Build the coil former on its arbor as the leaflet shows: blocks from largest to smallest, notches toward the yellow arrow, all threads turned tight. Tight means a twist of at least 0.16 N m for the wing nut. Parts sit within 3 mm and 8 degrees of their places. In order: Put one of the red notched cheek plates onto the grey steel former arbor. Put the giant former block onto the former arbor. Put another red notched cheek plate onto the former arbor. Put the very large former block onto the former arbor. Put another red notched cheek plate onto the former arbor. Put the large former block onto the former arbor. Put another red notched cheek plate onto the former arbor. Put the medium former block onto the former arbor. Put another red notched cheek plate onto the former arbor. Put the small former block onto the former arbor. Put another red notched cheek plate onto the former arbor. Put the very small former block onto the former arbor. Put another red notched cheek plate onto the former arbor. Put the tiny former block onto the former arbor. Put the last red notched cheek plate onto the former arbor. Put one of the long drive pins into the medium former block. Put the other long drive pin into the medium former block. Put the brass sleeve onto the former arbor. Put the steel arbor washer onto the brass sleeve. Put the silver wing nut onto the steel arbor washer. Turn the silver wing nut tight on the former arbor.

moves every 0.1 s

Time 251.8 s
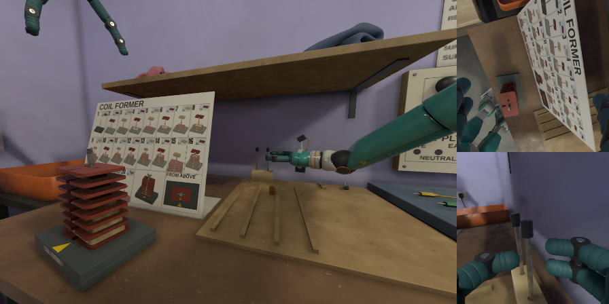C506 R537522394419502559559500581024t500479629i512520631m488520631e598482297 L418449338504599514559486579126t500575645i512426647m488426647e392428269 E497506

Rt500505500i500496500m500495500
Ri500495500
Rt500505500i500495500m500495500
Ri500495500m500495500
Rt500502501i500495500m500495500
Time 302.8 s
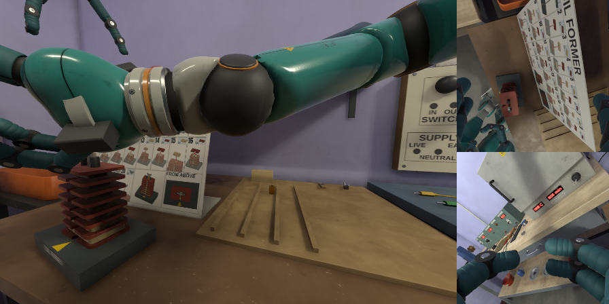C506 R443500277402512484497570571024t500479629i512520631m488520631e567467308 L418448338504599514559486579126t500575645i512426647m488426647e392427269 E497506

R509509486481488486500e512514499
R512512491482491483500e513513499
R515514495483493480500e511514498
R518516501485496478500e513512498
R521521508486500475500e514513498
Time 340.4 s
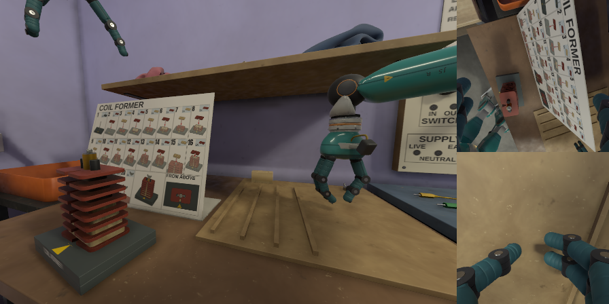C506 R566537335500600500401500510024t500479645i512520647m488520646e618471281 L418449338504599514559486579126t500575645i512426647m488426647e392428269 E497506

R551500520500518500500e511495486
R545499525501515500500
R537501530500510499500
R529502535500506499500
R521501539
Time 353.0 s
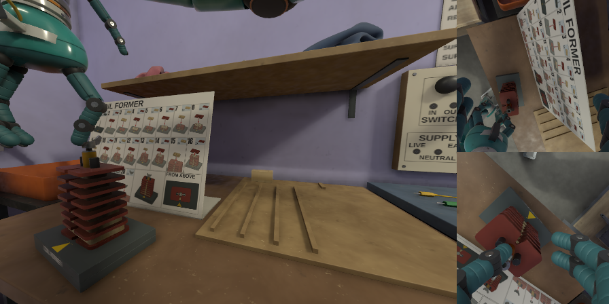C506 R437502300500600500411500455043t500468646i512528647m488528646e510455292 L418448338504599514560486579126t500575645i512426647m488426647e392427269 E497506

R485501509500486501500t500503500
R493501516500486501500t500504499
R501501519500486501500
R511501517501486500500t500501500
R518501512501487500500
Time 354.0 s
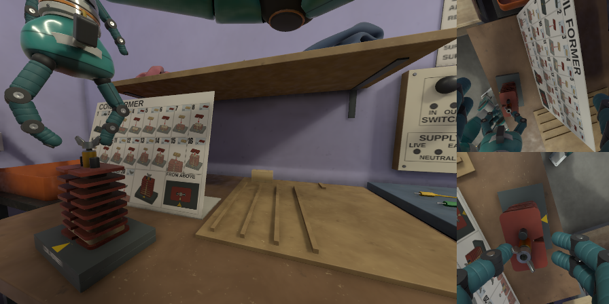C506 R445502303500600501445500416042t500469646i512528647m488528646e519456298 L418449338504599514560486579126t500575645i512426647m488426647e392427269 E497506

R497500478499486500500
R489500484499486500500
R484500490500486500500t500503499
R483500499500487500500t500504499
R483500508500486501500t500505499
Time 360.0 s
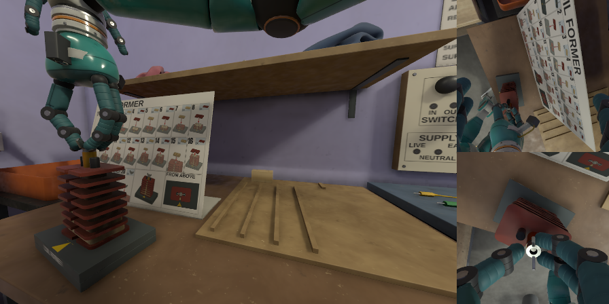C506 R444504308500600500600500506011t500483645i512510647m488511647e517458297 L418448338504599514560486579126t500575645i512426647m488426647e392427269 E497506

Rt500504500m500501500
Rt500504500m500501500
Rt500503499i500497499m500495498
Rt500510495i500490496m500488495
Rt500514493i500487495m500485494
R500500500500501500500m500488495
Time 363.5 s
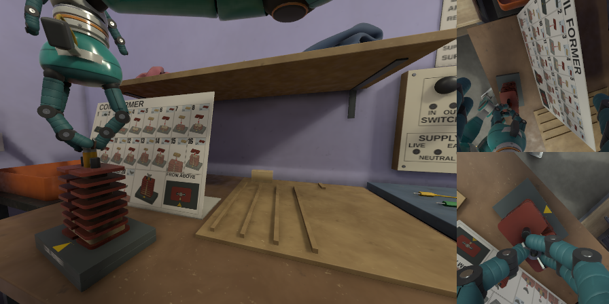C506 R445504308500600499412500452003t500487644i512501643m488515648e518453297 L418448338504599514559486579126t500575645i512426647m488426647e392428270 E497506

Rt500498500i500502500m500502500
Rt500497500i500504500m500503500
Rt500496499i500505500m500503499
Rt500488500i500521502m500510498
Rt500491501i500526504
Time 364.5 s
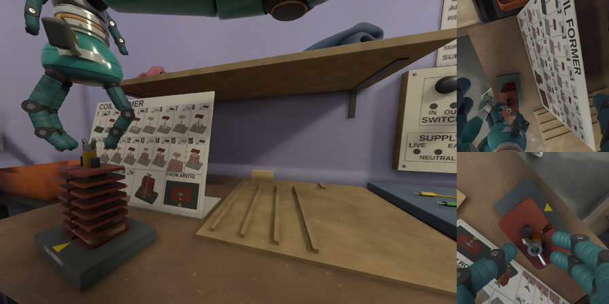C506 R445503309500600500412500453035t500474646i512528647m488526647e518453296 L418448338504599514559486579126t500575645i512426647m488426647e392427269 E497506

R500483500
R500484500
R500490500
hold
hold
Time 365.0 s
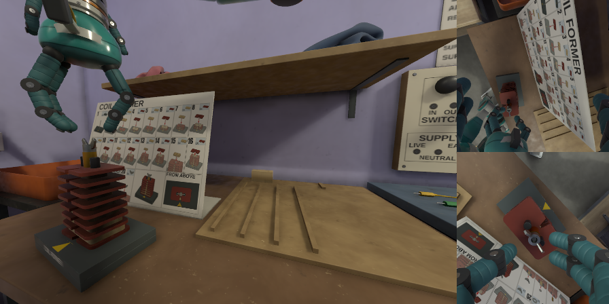C506 R445497309500600500412500453034t500474646i512525647m488525647e517449295 L418448338504599514560486579126t500575645i512426647m488426647e392428269 E497506

R505494498t500496500i500504500m500504500
R512489495500499500500t500487500i500512500m500512500
R524487487501493501500t500480500i500520500m500520500
R535489478500488501500t500475500i500525500m500525500
R541490474500485500500t500474500i500527500m500527500
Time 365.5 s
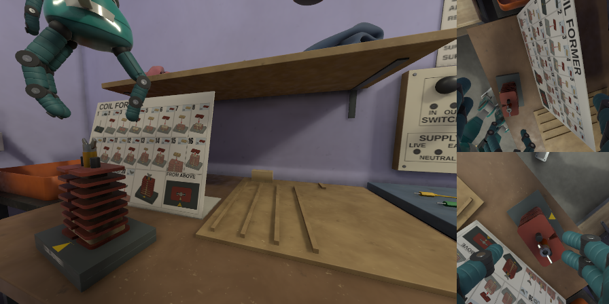C506 R454492303499600500417500444072t500455646i512544647m488543647e529446299 L418448338504599514559486579126t500575645i512426647m488426647e392427269 E497506

R543492472500484499500t500473499i500527499m500527499e541490509
R543493472500485500500t500479500i500517500m500518500e540486505
R540493474500486500500t500490500i500511499m500510500e536492504
R530495480499489499500t500496500i500506499m500506499e525498503
R519497487499493499500t500497499
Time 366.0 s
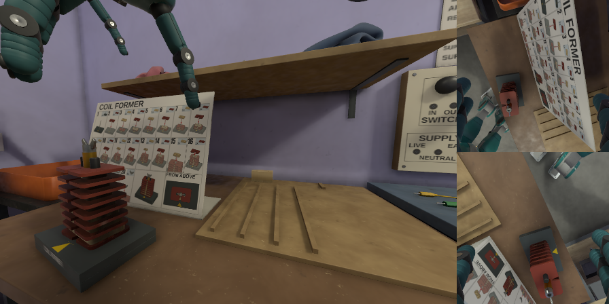C506 R474489290499600501433500426126t500427646i512571647m488571647e548442303 L418449338504599514560486579126t500575645i512426647m488426647e392428269 E497506

R509499494t500498500m500503500
Rt500499500i500501500
R500500500
hold
hold
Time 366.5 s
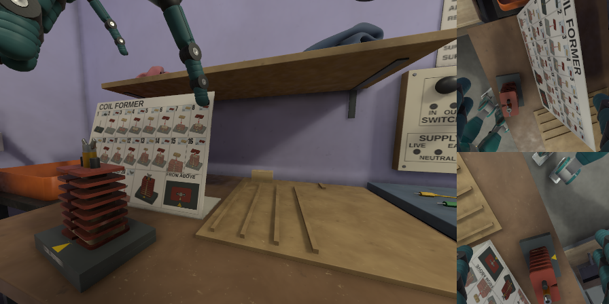C506 R477488287500600500436500423126t500425646i512574646m488575647e550442303 L418449338504599514559486579126t500575645i512426647m488426647e392428269 E497506

hold
hold
hold
hold
hold
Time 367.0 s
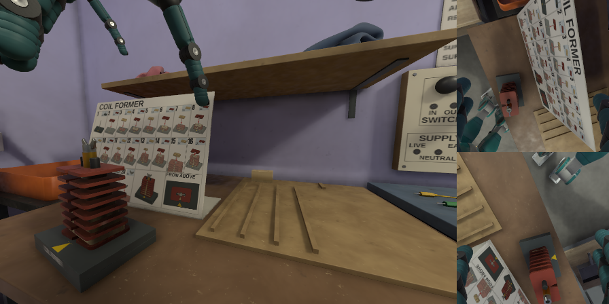C506 R477488287500600500436500423126t500425646i512574646m488574647e550442303 L418449338504599514559486579126t500575645i512426647m488426647e392428269 E497506

done
